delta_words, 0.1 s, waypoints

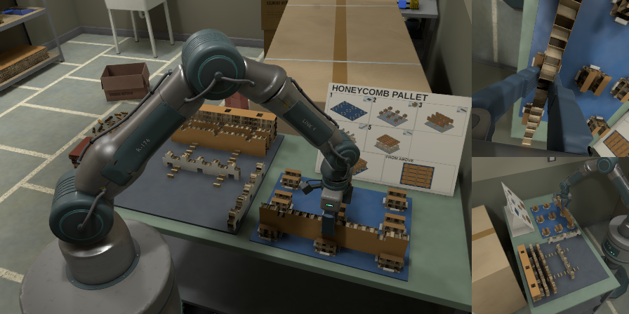R 216 788 763, 1 100 1, 37 -1 93, 19. Base. Camera 872, -3 58 81, 100 5 0

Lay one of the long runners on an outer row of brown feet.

R down 13 tipaway 0 close 7 B500500501
